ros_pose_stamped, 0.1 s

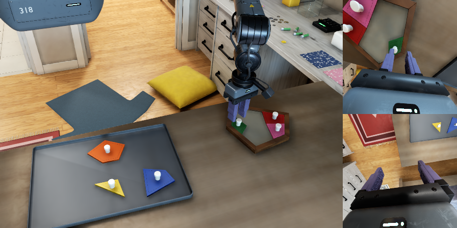R 589 -253 440, 0 0 -100, 0 100 0, 94. L 414 483 70, 0 0 -100, 21 -98 0, 32. Base. Camera 1081 21 717, -73 26 -64, 33 94 1
right_pose: {position: {x: 0.5893, y: -0.2531, z: 0.4395}, orientation: {x: 0.000, y: -1.000, z: 0.000, w: 0.000}}
right_gripper: {position: 0.0940}
left_pose: {position: {x: 0.4145, y: 0.4834, z: 0.0701}, orientation: {x: -0.994, y: -0.105, z: -0.001, w: 0.002}}
left_gripper: {position: 0.0321}
base: {forward: 0.0000, left: 0.0000, turn_left: 0.000}

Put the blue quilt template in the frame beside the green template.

right_pose: {position: {x: 0.5894, y: -0.2533, z: 0.4398}, orientation: {x: 0.000, y: -1.000, z: 0.000, w: 0.000}}
left_pose: {position: {x: 0.4287, y: 0.4456, z: 0.0721}, orientation: {x: -0.994, y: -0.109, z: 0.000, w: -0.002}}
base: {forward: 0.0000, left: 0.0002, turn_left: 0.000}
